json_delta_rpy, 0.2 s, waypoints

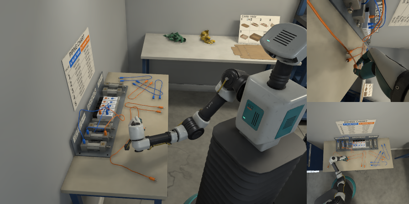R 375 -435 912, -68 -23 -69, 33 -95 0, 0, tips 15 36 124, 16 58 125, 6 44 63, -10 42 56, -22 41 51. Base. Camera 762 455 1864, -36 -70 -61, -90 45 2

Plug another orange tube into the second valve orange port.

{"arm": {"position": {"x": -1.2, "y": -48.0, "z": 21.1}, "rotation": {"roll": 4.4, "pitch": -16.7, "yaw": 0.1}, "thumb": {"thumb_x": 4.1, "thumb_y": 25.1, "thumb_z": -10.6}, "index": {"index_x": 5.0, "index_y": -24.0, "index_z": -10.9}, "middle": {"middle_x": 0.0, "middle_y": 0.4, "middle_z": -0.2}, "ring": {"ring_x": -0.1, "ring_y": 0.8, "ring_z": -0.3}, "little": {"little_x": 0.5, "little_y": -0.5, "little_z": 0.3}}, "base": {"forward": 0.3, "left": 0.7, "turn_left": 0.0}}
